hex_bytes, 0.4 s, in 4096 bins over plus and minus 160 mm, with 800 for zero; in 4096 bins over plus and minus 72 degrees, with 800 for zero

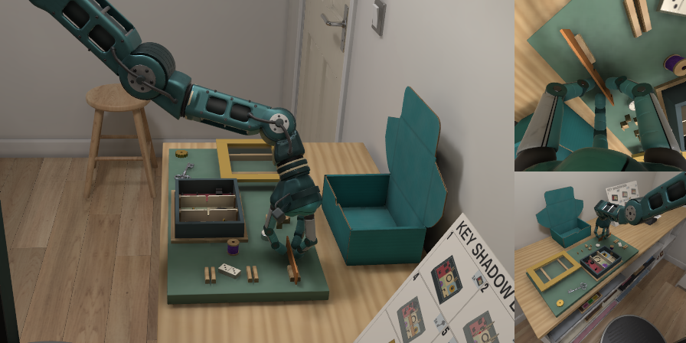R 107 753 1155, 0 100 0, -59 0 81, 20, tips 0 -18 152, 16 9 153, -16 9 153. Base. Camera 803, 2 45 89, 100 -5 0

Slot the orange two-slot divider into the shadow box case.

800800800800800800EFA8008498037D07D68008417DD800800800800
